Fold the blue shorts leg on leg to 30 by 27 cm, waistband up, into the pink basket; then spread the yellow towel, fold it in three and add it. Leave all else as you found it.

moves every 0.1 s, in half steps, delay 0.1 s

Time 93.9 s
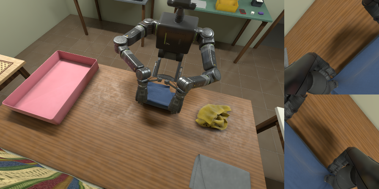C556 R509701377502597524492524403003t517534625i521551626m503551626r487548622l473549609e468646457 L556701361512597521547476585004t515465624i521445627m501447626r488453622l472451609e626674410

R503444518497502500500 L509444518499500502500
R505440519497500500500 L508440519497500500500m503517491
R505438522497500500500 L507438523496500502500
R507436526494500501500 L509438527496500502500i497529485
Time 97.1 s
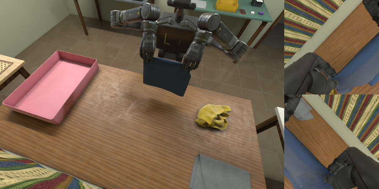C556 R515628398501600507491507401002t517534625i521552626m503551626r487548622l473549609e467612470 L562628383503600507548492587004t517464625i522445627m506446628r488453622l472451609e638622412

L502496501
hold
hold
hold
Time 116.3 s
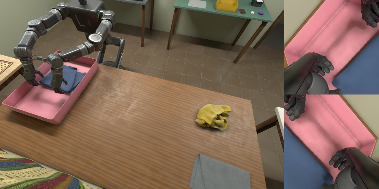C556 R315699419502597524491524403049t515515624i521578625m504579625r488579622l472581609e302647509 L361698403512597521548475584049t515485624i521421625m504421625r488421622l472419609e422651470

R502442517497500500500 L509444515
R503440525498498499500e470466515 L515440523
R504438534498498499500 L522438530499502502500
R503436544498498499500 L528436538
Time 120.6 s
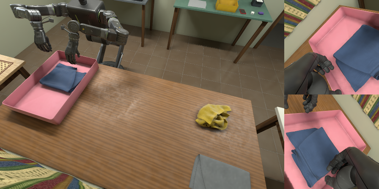C556 R332670468499599514515514402005t516537623i521557625m504558625r488559622l473561609e268632534 L383672443504600507545492589052t515487624i521420625m504419625r488419621l472417609e467646475

R533546501496480499500m500501501 L485554493492490504500
R531548499497482500500 L487556494492490504500e498524499
R530548501497482500500 L488556493492490504500
R527550501497482500500 L489556491493490502500
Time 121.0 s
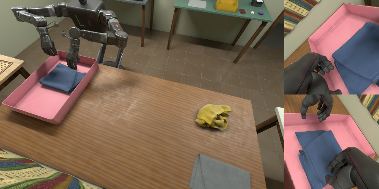C556 R339679468497599511527512404009t515535625i521558626m504559626r488559622l473561609e270637532 L381683441501600502539497592052t515487624i521420625m504419625r488419621l472417609e467651475

R527550501497482500500 L491556492496492502500
R526550500498486499500 L492554494497492500500
R527548498498488499500 L493554492499492502500
R524546499498490499500 L495552493500492500500
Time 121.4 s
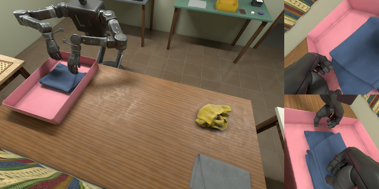C556 R344689468496599510537511408009t515535625i521558626m504559626r488559622l473561609e271643529 L379695439500600500534500594052t515487624i521420625m504419625r488419621l472417609e465656475

R521546499500490500500e510520488 L498552496500494500500
R517544501500490500500 L498546499500496500500
R512540502500490500500 L499544502e499516502
R506536502 L499540502
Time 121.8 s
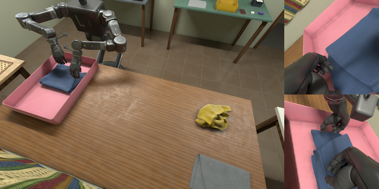C556 R348698467495599510544511411009t515535625i521558626m504559626r488559622l473561609e273647527 L378705438500600500530500595052t515487624i521420625m504419625r488419621l472417609e464661475

R502534501 L500536503
R502530501498498499500 L500530503
R500526503 L500526503
R499516502 L499516502
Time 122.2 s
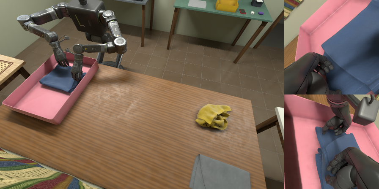C556 R348705467496599509546510412009t515535625i521558626m504559626r488559622l473561609e273651527 L378712438500600500530500595052t515487624i521420625m504419625r488419621l472417609e464664475

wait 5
R499498502 Lm500500501
hold
Li501499501
Lt501499501
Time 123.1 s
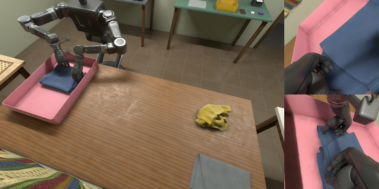C556 R348707467496599509546510412009t515535625i521558626m504559626r488559622l473561609e273652527 L378713438500600500530500595052t515487625i521420626m504420626r488419621l472417609e464664475

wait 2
R500506503 L500502503t501499500
R500512503
R502516504
R500514503
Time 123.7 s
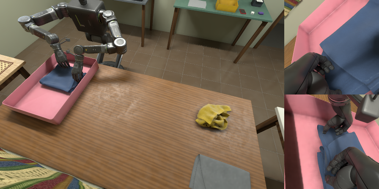C556 R348709467496599509546510412009t515535625i521558626m504559626r488559622l473561609e273653527 L378713438500600500530500595052t515487625i521420626m504420626r488419621l472417609e464664475

R499514504 Li500499499
R499512504 Lm500499499
R500510503 Lt501500499i500498499
R500508503
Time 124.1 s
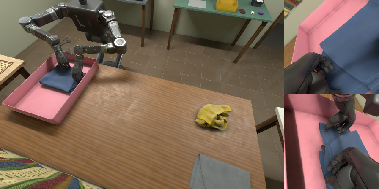C556 R348711467496599509546510412009t515535625i521558626m504559626r488559622l473561609e273654527 L378713438500600500530500595052t515487625i521420625m504420625r488419621l472417609e464664475

R500508503 Li500499500
R502506504
R501504506 Li500499501m499500501
hold
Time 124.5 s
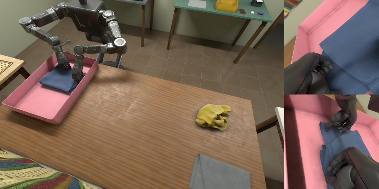C556 R348712467496600509546510412008t515535625i521558625m504558625r488559622l473561609e273655527 L378713438500600500530500595053t515487624i521419625m504419625r488419621l472417609e464664475

R499504507502500501500
R501504508 Li500499500
Lt500499501
R502504510
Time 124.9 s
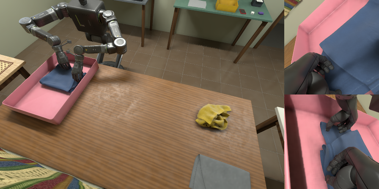C556 R349712468495600509546510412008t515535625i521558625m504558625r488559622l473561609e273655527 L378713438500600500530500595052t515487624i521420625m503420625r488419621l472417609e464664475

R501504511i500501500 Li500499500m501500500
R503504512
R503502512
R503502512
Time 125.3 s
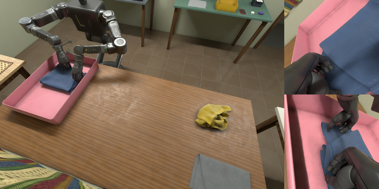C556 R349713469495600509546510412008t515535625i521558625m504558625r488559622l473561609e272655528 L378713438500600500530500595052t515486625i521420625m504420625r488419621l472417609e464664475

R502502514 Lt501500500
R503504515
R505504517e499496502
R505502517
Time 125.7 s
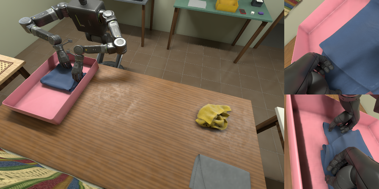C556 R350713471495600509546510412008t515535625i521558625m504558625r488559622l473561609e272655528 L378713438500600500530500595052t515487625i521420625m504420625r488419621l472417609e464664475

R503502518
R503502518m501501500
R503502518 Lm499500501
R503502518 Li501500501
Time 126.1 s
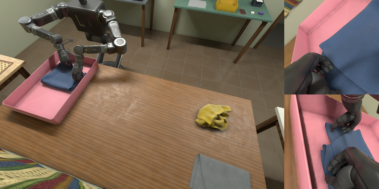C556 R350712474495600509546510412009t515535625i521559625m504559625r488559622l473561609e272654529 L378713438500600500530500595052t515487625i521420625m504420625r488419621l472417609e464664475

R504502514 Li501500500
hold
Rm499500501
Lt500500499m500500499
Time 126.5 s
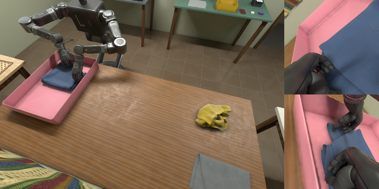C556 R351713476495599509546510412009t515535625i521558625m504559625r488559622l473561609e271655529 L378713438500600500530500595052t515487624i522420625m504420626r488419621l472417609e464664475

hold
R500494503t500494500i500506500m500506501r500506500l500506500 L502492501
R499478502t500489500i500514500m500514500r500510500l500511500 L502476501m500499500
R498458499t500484500i500521499m500521499r500512500l500511500 L500456503i499500500
R498444496t500486500i500517499m500519499r500511500l500512500 L500442503
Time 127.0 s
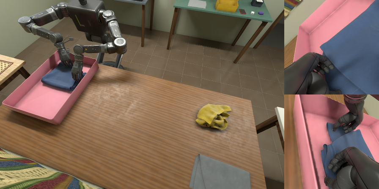C556 R351709475495599509546510412031t515525625i521571625m504571625r488568622l473570610e271653529 L378710438500600500530500595052t515487624i522420625m504419625r488419621l472417609e464663475

R497436495500502500500i500507500m500507500r500510500l500509500 L500432503500502500500t500500501
R497428495500508500500i500500501r500506500e503458497 L500428503501506498500e499462494
R494424495502512501500m500497500e504452498 L502424504505510497500
R491418495503516500500m500498500e506450499 L504418508508512496500
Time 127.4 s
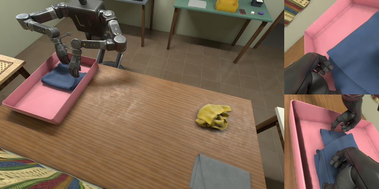C556 R350696474495599510542511410047t515517625i521578625m504578625r488577622l473579610e272645528 L378697438501600501533498594052t515487625i521420625m504419625r488419621l472417609e464656474

R484416497504520501500i500499500 L507414513508514496500
R480416499504522501500 L511416519508516496500
R474416500504522501500 L512414523508516496500
R470416502503520500500 L514414527510516498500
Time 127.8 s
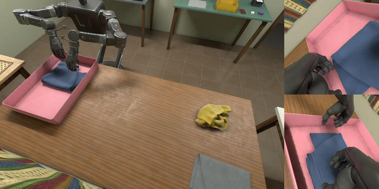C556 R346680473497599513529513405046t515516625i521577625m504577625r488577622l473579610e272636530 L380680441504600507543492590052t515487625i521420625m504419625r488419621l472417609e465648474

R465420505504520501500 L516420531510516498500
R462424506503520503500 L519424533507516498500
R464430507503518503500e496462517 L518430535507514498500
R465436505503516500500e494464521 L518436535507514498500
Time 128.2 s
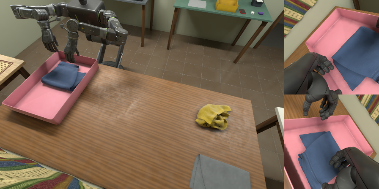C556 R340665474498599515517516403046t515516625i521577625m504577625r488577622l473579610e271629533 L384665448506599511552487585052t515487625i521420625m504419625r488419621l472417609e467642475

R468444508503514500500 L518444532507512498500
R471452507502512501500 L516452528505510497500
R478464505502508501500 L511464522
R488480503 L506482512
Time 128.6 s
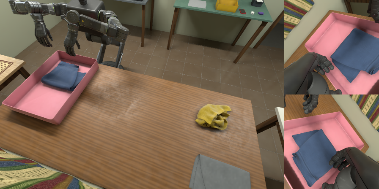C556 R334656475499599517509517402046t515516625i521577625m504577625r488577622l473579610e270624536 L387656453508599514557483581052t515487625i521420625m504419625r488419621l472417609e468638476

R496494502500502500500
hold
hold
L500498503
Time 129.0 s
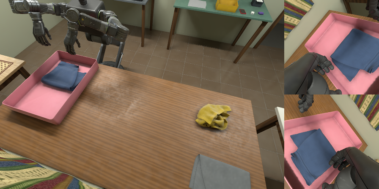C556 R334655475499599517508517402046t515516625i521577625m504577625r488577622l473579610e270624536 L387656453509599515557483581052t515487625i521420625m504419625r488419621l472417609e468638476

L500496503500502500500
Le502496501 B500502500
B500508500
B500516501
B500525501
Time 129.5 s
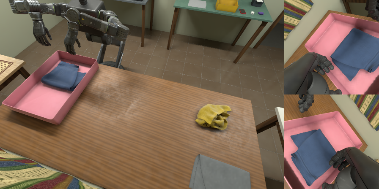C556 R335655475500599517508517402046t515516625i521577625m504577625r488577622l473579610e271623536 L388655453509599515558483580052t515487625i521420625m504419625r488419621l472417609e469637476

B500534501
B500542501
R504498501 B499549502
B499554502
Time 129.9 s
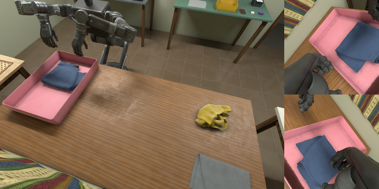C556 R353656469499599517508517402046t515516625i521577625m504577625r488577622l473579610e289623529 L407656447509599515557483580052t515487625i521420625m504419625r488419621l472417609e488637471

L500498503 B500559502
B500563502
B500566502
B499567502
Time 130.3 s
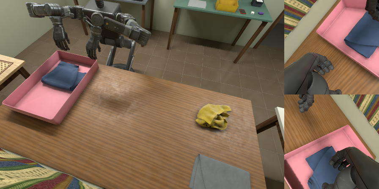C556 R379656460499599517509517402046t515516625i521577625m504577625r488577622l473579610e314624521 L433656439509599515557483581052t515487625i521420625m504419625r488419621l472417609e513637463

B499568502
B499567502
B500566502
B500563502
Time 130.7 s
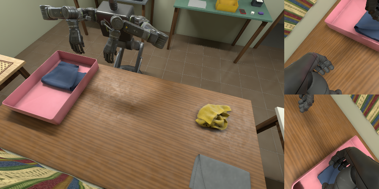C556 R407655452499599517509517402046t515516625i521577625m504577625r488577622l473579610e342624512 L461656431508599515556483581052t515487625i521420625m504419625r488419621l472417609e541637455

B500559502
B500555502
B500548501
B499541501
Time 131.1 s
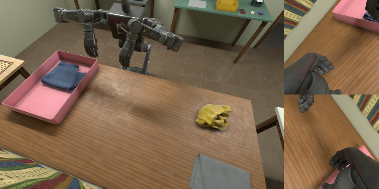C556 R431655444499599517510517402046t515516625i521577625m504577625r488577622l473579610e365624504 L485656424508599515556483581052t515487625i521420625m504419625r488419621l472417609e564637449

B499534501
B500526501
B500517500
B500508500
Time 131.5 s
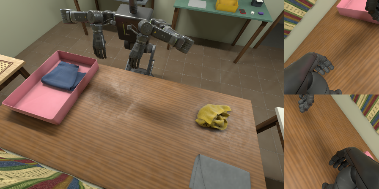C556 R441655441499599517510517402046t515516625i521577625m504577625r488577622l473579610e375624501 L495656421508599515556483581052t515487625i521420625m504419625r488419621l472417609e574637446

B501504502
B505507507
B509515514
B514524521
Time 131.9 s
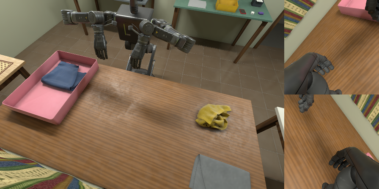C556 R444655439499599517511517402046t515516625i521577625m504577625r488577622l473579610e378624499 L498655420509599515555483582052t515487625i521420625m504419625r488419621l472417609e577637445

B518532527
B521539532
B524545537
B526550542
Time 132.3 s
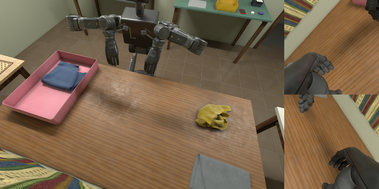C556 R469656421497599517521517404046t515516625i521577625m504577625r488577622l473579610e398624473 L525656406507599516546483587052t515487625i521420625m504419625r488419621l472417609e602637440

B528554546
B530557549
B532561551
B533563553
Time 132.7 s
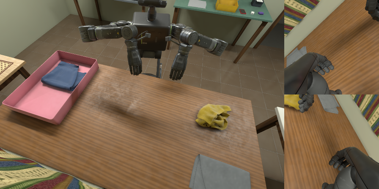C556 R507656400495599516534517408046t515516625i521577625m504577625r488577622l473579610e430624442 L565656394504599517533483593052t515487625i521420625m504419625r488419621l472417609e636637439

B533564554
B533563554
B533563553
B532560550
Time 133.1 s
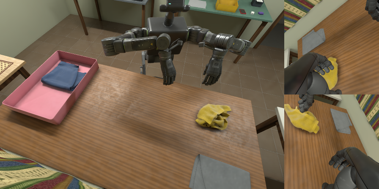C556 R554656384492599515549517414046t515516625i521577625m504577625r488577622l473579610e470623412 L612656387502599517518483597052t515487625i521420625m504419625r488419621l472417609e675637442

B530557548
B528553545
B525548541
B523543536
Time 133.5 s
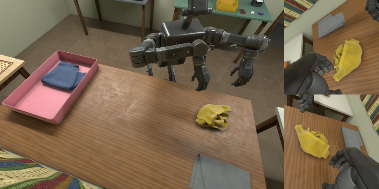C556 R595656376490598514560517422046t515516625i521577625m504577625r488577622l473579610e508623393 L652656386499599517505483598052t515487625i521420625m504419625r488419621l472417609e706637450

B520537531
B517529525
B512522519
B508515513
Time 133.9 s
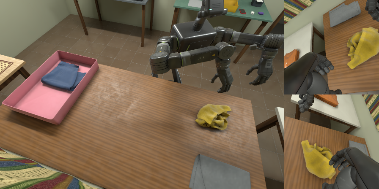C556 R619656374489598513566517427046t515516625i521577625m504577625r488577622l473579610e530624384 L675656389498599517497483598052t515487625i521420625m504419625r488419621l472417609e724637456

B504507507
hold
hold
hold
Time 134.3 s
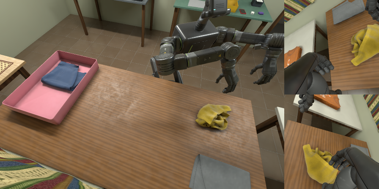C556 R622655374489599513567517427046t515516625i521577625m504577625r488577622l473579610e534624382 L677655390498599517496483598052t515487625i521420625m504419625r488419621l472417609e727637457

hold
hold
hold
hold
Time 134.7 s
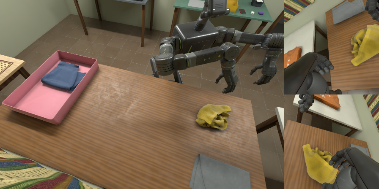C556 R622656374489599513567517427046t515516625i521577625m504577625r488577622l473579610e534624382 L677656389498599517496483598052t515487625i521420625m504419625r488419621l472417609e727637457

hold
R496510489500504500500t500504500i500496500m500496500r500496500l500498500 L494512495498494499500t500496500i500504500m500504500r500504500l500503500
R493522477500508500500t500506500i500497500m500499500l500496500 L490528487497488497500t500495500i500505500m500505500r500505500l500504500
R489534463500512500500t501520496i500490498m500495499 L485542480496484499500t500495500i500505500r500505500l500504500
R488538457500514500500t500502500i500499500m500499500 L483548476494482498500t500495500i500505500m500505500r500505500l500504500
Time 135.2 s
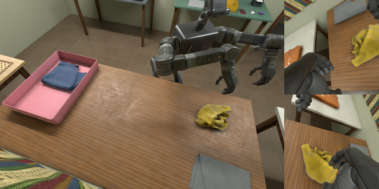C556 R621658371489598514564517425039t515521625i521574625m504575625r488574622l473576610e533626382 L677659388498599516491484598045t515483625i521423625m504423625r488423622l472420609e726639456

R486542450500516500500t501514497i500491499m500494499 L480554474494478498500t500496500i500505500m500505500r500504500l500504500
R486548448500518500500t500492502i500503501m500499501 L480562471493474497500t500499499i500501500m501500500r500503500l500504500
R485552442500520500500 L479566468493472497500t501488498i500506499m500503500
R485554439497520500500 L478570467493472497500t500498500i500501500m500501500
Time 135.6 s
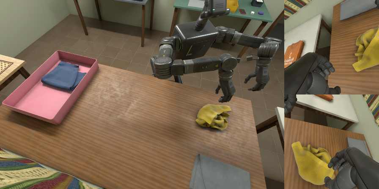C556 R619667361491598515556518419027t516528624i521569625m504571625r488573622l473575610e532631381 L673671382497599511476488596037t515479624i521428625m504426625r488428622l472425609e724644451

R483554438497520500500m500501500 L476570466493472497500t500491498i500505499m500503499
R485554439498520499500e501522496 L478570467493472497500t499504501i500498501m500501501e473524463
R485554442500520500500 L478568467493472497500m500500501
R485550445500518500500 L480564471493474497500
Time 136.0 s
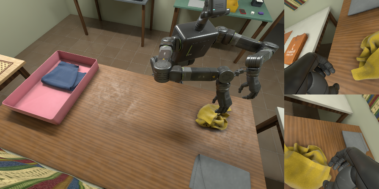C556 R616679348493598516544517412036t515522625i521572625m504572625r488573622l473575610e532636380 L669685374498600506458493590029t515474624i521430625m504429625r488428622l472426609e719649444

R487546449499518502500 L481560472493476497500
R489542453499516502500 L484552475493478497500
R490536461497514500500 L485546477494480498500
R492528468498510499500 L488538483497484497500
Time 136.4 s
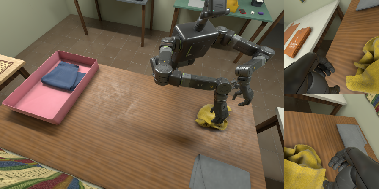C556 R614688338494598517533518407036t515522625i521572625m504573625r488573622l473575610e534640379 L666696368499600502444498583033t515477625i521429626m504429626r488428622l472426609e713654438

R494516482498506499500 L492522491
L497506497498496499500
hold
hold
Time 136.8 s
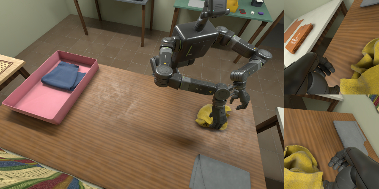C556 R613691334495599516530517406036t515522625i521572625m504573625r488573622l473575610e534641379 L664701366500600500439500579033t515477625i521429626m504429626r488428622l472426609e711656436

L500498503
hold
hold
L502498501
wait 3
R502500501500504500500 L501502498500498500500
R502502501498508499500 L503506497502496501500
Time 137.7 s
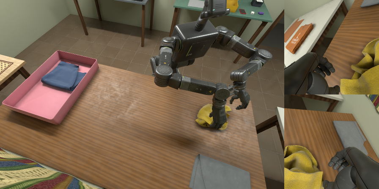C556 R613691335495599516530517406036t515522625i521572625m504573625r488573622l473575610e534641379 L664701366500600500439500579033t515477625i521429626m504429626r488428622l472426609e711656436

R499506502497512500500 L504512495503494503500
R497508503496514499500 L505514497503492505500
R500512503496516499500 L505516497505492507500
R500514503496516499500 L505518497506490505500e494504495
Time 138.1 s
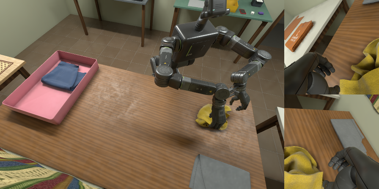C556 R613692334496599515523516404036t515522625i521572625m504573625r488573622l473575610e534642378 L665703365498600502436497577033t515477625i521429626m504429626r488428622l472426609e710658436

R500520503494518501500 L503520497506490505500
R500522503494518501500e506504499 L504520498505490504500
R500526503496518499500e510506498 L503522500505492504500
R500524503496516499500 L503522500503492503500
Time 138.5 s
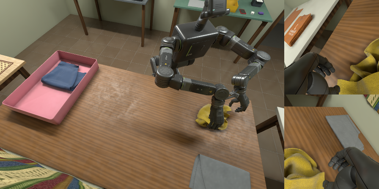C556 R613697334498599512510512401036t515522625i521572625m504573625r488573622l473575610e535643378 L666708364494600506431491572033t515477625i521429626m504429626r488428622l472426609e709659435

R499528504 L502522501
R499528502 L502520501
R499526502 L500518503
R499522502 L499514502
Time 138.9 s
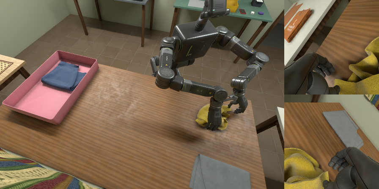C556 R613703334499599510505510401036t515522625i521572625m504573625r488573622l473575610e536646378 L666712364493599507429490570033t515477625i521429626m504429626r488428622l472426609e708662435

R500512503 L499508502
hold
hold
hold
